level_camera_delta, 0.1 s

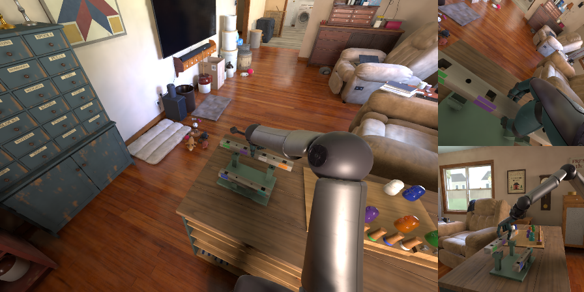R 183 622 609, 1 100 0, 48 0 88, 32, tips 15 25 124, 24 71 125, 7 71 125, -10 43 56, -22 41 51. Base. Camera 796, 0 69 72, 100 0 0

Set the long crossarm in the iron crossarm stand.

R501507498500501500485t504535487i498482495m499483494r500500500l500500500 B500500500
